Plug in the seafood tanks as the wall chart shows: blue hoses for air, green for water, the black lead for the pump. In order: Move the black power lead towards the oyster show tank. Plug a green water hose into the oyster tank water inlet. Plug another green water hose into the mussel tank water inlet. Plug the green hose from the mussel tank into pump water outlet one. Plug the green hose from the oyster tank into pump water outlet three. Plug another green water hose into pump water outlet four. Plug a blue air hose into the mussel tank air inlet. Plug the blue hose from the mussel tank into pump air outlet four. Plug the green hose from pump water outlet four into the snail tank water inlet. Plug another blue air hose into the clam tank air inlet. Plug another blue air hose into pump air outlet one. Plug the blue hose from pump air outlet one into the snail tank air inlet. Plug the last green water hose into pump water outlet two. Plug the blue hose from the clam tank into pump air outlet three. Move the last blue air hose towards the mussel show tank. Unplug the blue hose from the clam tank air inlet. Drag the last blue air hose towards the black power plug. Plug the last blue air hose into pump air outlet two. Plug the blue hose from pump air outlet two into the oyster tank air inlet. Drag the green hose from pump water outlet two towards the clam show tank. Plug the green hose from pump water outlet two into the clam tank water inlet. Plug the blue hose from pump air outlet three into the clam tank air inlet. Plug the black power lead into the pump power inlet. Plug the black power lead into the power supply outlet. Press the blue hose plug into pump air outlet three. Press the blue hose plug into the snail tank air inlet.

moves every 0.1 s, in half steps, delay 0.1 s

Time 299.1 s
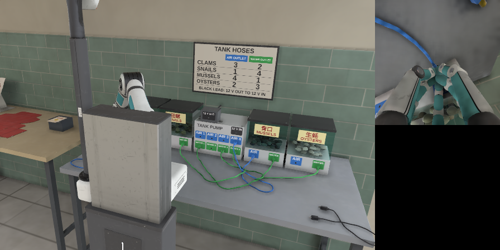C520 R419677683517589542521455587002t500485647i511488646m505498638r499507642l494496643e442572574

R497500497t500486499i514499500m513523508r485515504l479495503
R497498495t500480500i520497501m516526508r482519504l474492504
R496494486t500482502i518497502m511521505l478493504
R497488482i512501501r489516503
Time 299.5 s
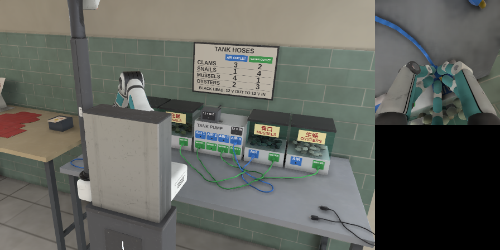C520 R419678683517589543521454586028t500475646i520489645m515516645r489514644l479493645e441570574

R497482482496500502500r492514503
R495478481489500504500r494511501
R493466481482498506500r496507501
R488458480478498508500r501499500
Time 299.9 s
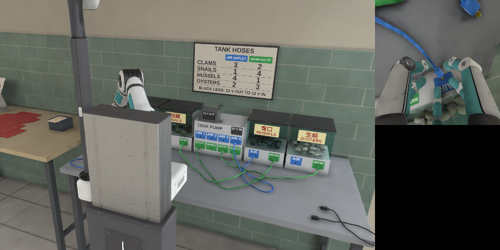C520 R418675679516590541522457588055t500466647i532490646m520527646r478531647l468489647e442567572

R487460484479500509500r503495500
R491468489484500507500
R495482493
hold
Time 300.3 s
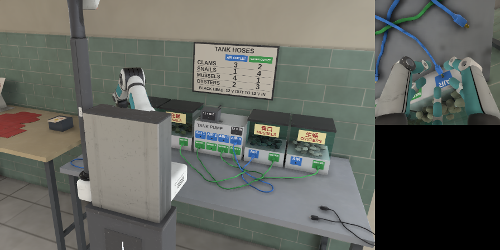C520 R415667676510596527523471593053t500466647i532490646m520528646r479529647l468489647e443566571

Rr501499500
R501496498
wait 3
R504498498
hold
hold
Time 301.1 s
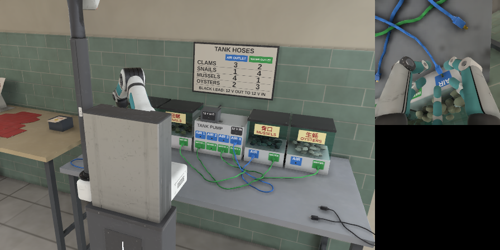C520 R415667676510596526523472593052t500466647i532490646m520528646r480527647l468489647e443566571

hold
R503506500503498497500t500504500i497501500m498498500r502497500l504501500
R507518501508496494500t500502499i498501499m499498499r502497499l503501499
R510534503513494490500t500507497i491503497m494492497r506491496l510503496
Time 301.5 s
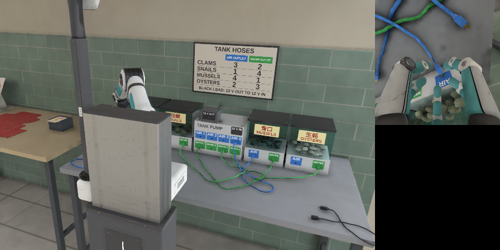C520 R415668676511595528522470593049t500468647i531490646m519527646r481526647l469490647e443566572

R513542503516492487500t500502500i498500500m499499500r501499500l502501500
R512542505516490487500t500502500i498500500m499498500r502498500l503501500
R509536505512492489500t500507498i491503497m495493497r506492497l509503497
R508528506508496494500t500499500i501500500m501501500r500500501l499500500
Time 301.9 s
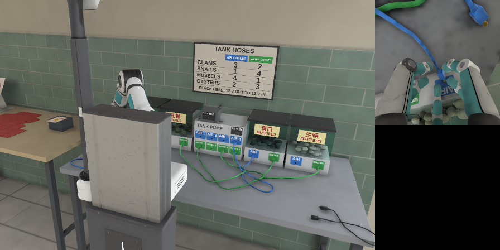C520 R418677678517591539513459590040t500471646i527491645m517523645r484522646l474491646e441568572

R506522505505498497500t500497502i503499502m502502502r497504502l496499502
R505514504t500495502
R503508503
Rr499501500
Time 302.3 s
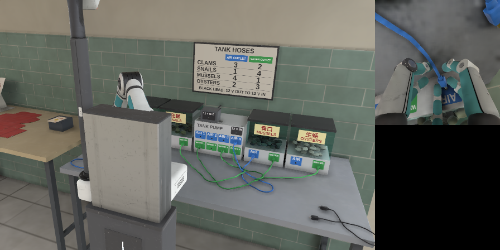C520 R419682679519589541511456589043t500470647i528491646m518524646r483524647l472491647e440571574

R501500498
hold
hold
R500492494
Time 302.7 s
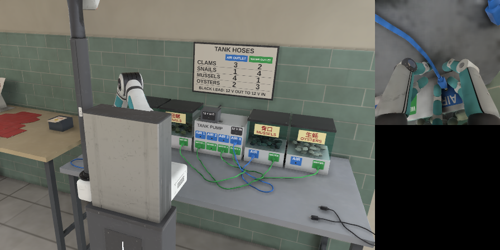C520 R419683680519589541511456589044t500470646i528491647m518524647r483524647l472491647e440572574

R499490492
hold
R500496497
hold
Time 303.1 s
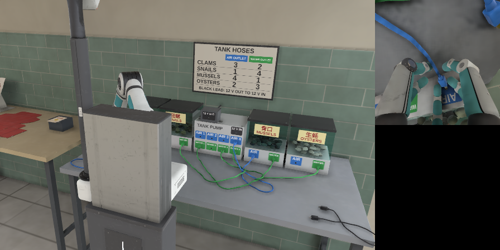C520 R419682679519589542511456589044t500470646i528491647m518524647r482524647l472491647e440571573

hold
Rt500501500i499501500m499499500r501499500l502500500
Rt500505500i495502500m497496500r503496500l505502500
Rt500508500i492503500m495493500r505493500l508503500
Rt500510500i490503500m493491500r506491500l510503500
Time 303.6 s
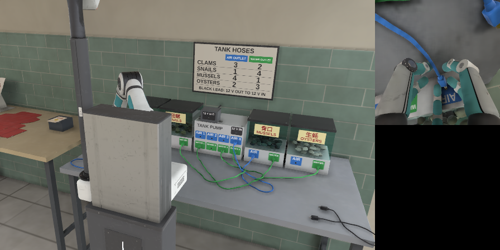C520 R418682679519589541511456589041t500471646i527491647m517523647r483523647l474491647e440571573

Rt500511500i489503500m493491500r507491500l511503500
Rt500511500i494502499m500501499l506502499
Rt500505499i494502499r506494498l506502499
Ri495501498m494494497l504501498
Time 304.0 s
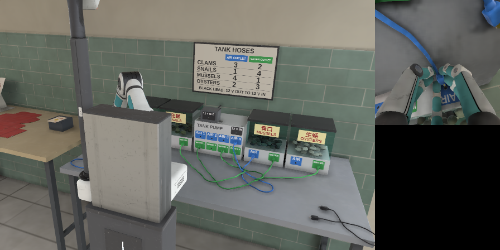C520 R418682679519589541511456589024t500482647i517494647m514516648r486515648l483495647e440571573

Rt500508495i486503493m487485493r510490492l512504493
Rt500513492i479506487m483479487r514484487l518506488
Rt500515491i477507485m482478484r517483485l519506487
Rt500511493i480504488m484483487r515487488l513505491
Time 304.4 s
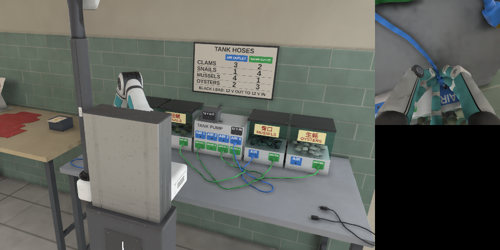C520 R418682679519589541511456589014t500487645i514497646m513513647r488508646l492497643e440571573

Ri480504488l512505492
Rt500512493i479504487m483484486r515487488l513506491
hold
Ri478505486m482483485r516487487
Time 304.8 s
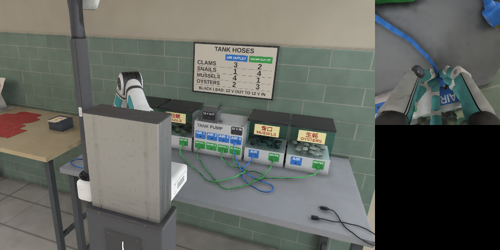C520 R418682679519589541511456589012t500488645i514498646m513511647r489507645l494497642e440571573

R501498496
R499498492
R496496483496500502500
R494494476491500505500
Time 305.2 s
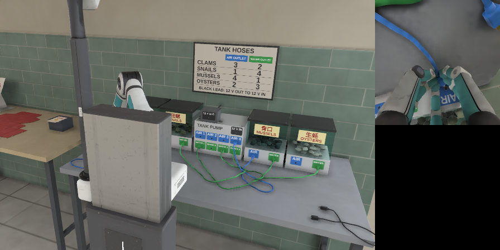C520 R418682678519589541511457589012t500488645i514498646m513511647r489507645l494497642e440570573

R492492475485500508500
R494490476478500510500
R495490481478500510500
R496492486484500510500
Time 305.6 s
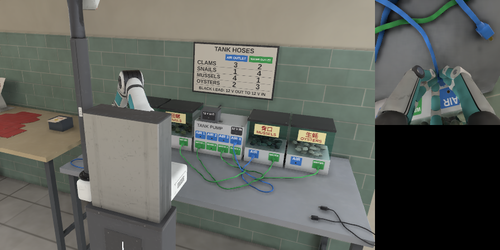C520 R416681673513595529513469594012t500489645i513498645m513511647r489507645l494497642e441569573

R498494490489500507500
hold
hold
hold
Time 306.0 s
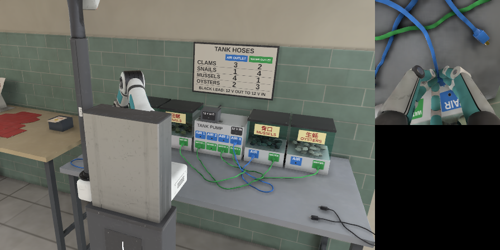C520 R416680671509597523514476596012t500489645i513498645m513511647r489507645l494497642e442570574

R507490516509492495500
R513482532515486492500
R512486529511490493500
R512496520
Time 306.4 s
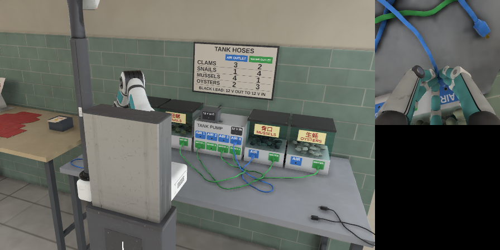C520 R417678676511595530507469595012t500489645i513498645m513511647r489507645l494497642e442569574

R508502512
R505500509503500500500
R503498505504500498500
R503496503506500500500
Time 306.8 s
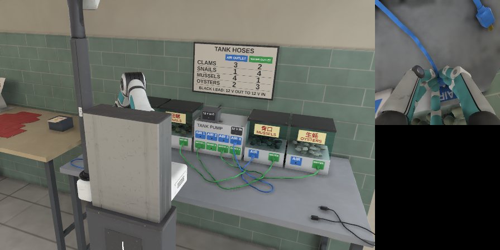C520 R419679679512594532506468594012t500489645i513498645m513511647r489507645l494497642e443571575

R502496501506500500500
R502494501507500498500
R503494503
R503494505
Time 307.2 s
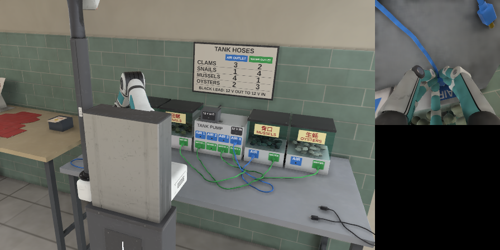C520 R419679680513593535506464593012t500489645i513498645m513511647r489507645l494497642e443571574

R503496505503500500500
hold
hold
hold
R503492503511502496500
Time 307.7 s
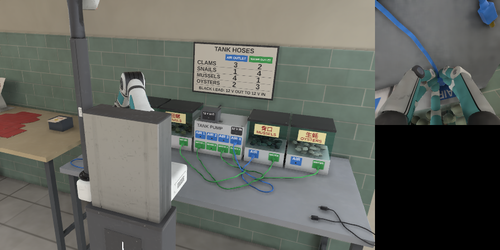C520 R419679680513592536505463593012t500488645i513498646m513511646r489507645l494497642e443571574

R503490503519502493500
R502490504515500494500
R505488509510500498500
R507490516507500498500
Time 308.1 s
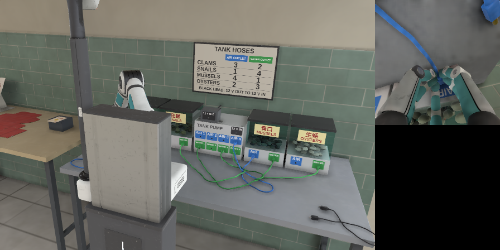C520 R419678681517589543504456590012t500488645i513498645m513510647r489507645l494497642e442569573

R507492519
R509490523
R511490525504500501500t500513492
hold
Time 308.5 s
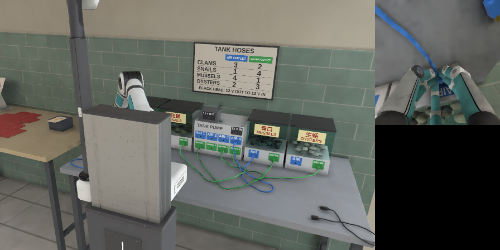C520 R420678682518588544504455589011t500487645i513496646m514508646r489505644l494495642e441570574

hold
R507490519
hold
Ri479507486m484485486r513488488
R505492509t500508495i487505491m489491491r508495493l506506495
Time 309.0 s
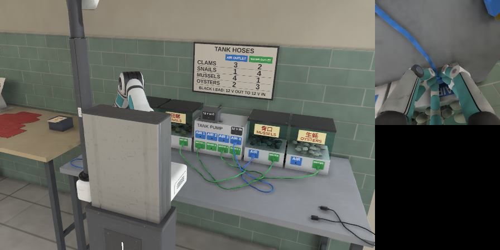C520 R420678682517588544504455589011t500486645i513495646m514507646r489504644l494494642e442571574

R501494498t500493499i504500498m499505498r498509500l489500501
R500494494t500482501i517495501m507516501r490520502l476496504
R500492494t500480502i519495502m509518501r489520503l475495505
R496492486t500484501i516495501m506519501r491519503
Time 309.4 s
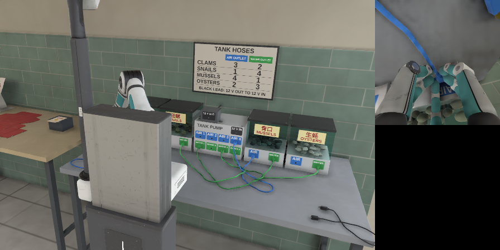C520 R420678682517588545504453588029t500474646i522493645m517516645r486512643l480493645e442569573

R494488482t500495501i507498501m502509501r491519504
R496484483496500502500i502499500m499503500r493518503
R496478483489500504500t500501500r496514502
R494468482481500507500m499499500r498510501
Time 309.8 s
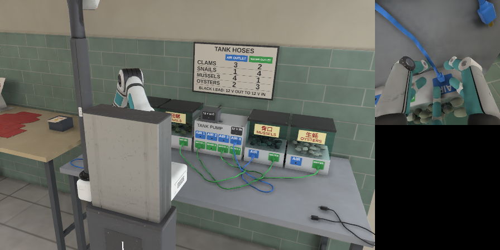C520 R418676679517588544505455589055t500465647i533489647m521528646r477530647l468489647e441567571

R490460481475500508500r502500500
R487458484477498509500r503494500
R489466488482498509500r503492500
R495478493491500505500
